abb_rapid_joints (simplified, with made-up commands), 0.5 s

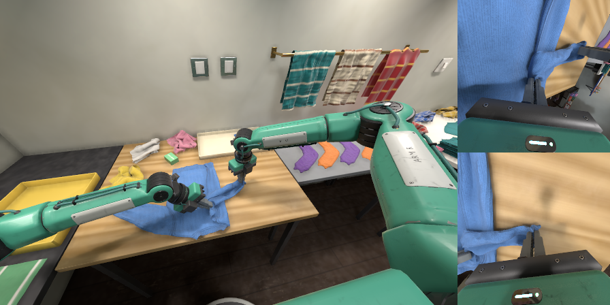R joints 101 36 -114 103 -85 71 42, 575 -167 824, 0 0 -100, 37 -93 0, 4. L joints 70 38 -87 117 78 -48 80, 483 -10 811, 5 -65 -76, 5 -76 65, 3. Torso joints 538. Base. Head -12 38. Camera 139 -18 1341, 76 -16 -62, -21 -98 0
T_ROB_R: MoveAbsJ [100.9,36.4,-114.2,102.9,-85.2,70.9,42.0], v10, fine, tool0;
T_ROB_R: g_MoveTo 3.7;
T_ROB_L: MoveAbsJ [69.9,38.4,-87.0,116.9,77.7,-48.5,79.6], v10, fine, tool0;
T_ROB_L: g_MoveTo 2.8;
Set_torso [538.1];
Set_base [0.0,0.0,0.0];
Set_head [-11.9,38.4];

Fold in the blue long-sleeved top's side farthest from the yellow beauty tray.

T_ROB_R: MoveAbsJ [100.6,31.7,-111.3,96.7,-82.6,73.7,24.4], v100, fine, tool0;
T_ROB_R: g_MoveTo 0.6;
T_ROB_L: MoveAbsJ [69.8,38.4,-87.1,116.9,77.7,-48.4,79.5], v10, fine, tool0;
T_ROB_L: g_MoveTo 0.9;
